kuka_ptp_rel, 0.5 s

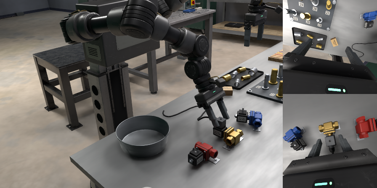R joints 103 1 -126 89 -54 -17 -1, 636 -60 76, 50 -1 -86, -2 -100 0, 56. L joints 130 33 -130 93 -72 32 144, 552 329 266, 0 0 -100, 0 -100 0, 110. Torso joints 703. Base. Camera 1058 -805 602, -67 60 -44, 69 72 -8

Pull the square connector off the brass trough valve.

R: PTP_REL {A1 -0.28, A2 -0.24, A3 0.00, A4 -0.21, A5 -0.29, A6 -0.15, A7 0.58}
R: GRIP(15.9)
L: PTP_REL {A1 -0.02, A2 -0.02, A3 -0.01, A4 -0.05, A5 0.00, A6 0.02, A7 -0.02}
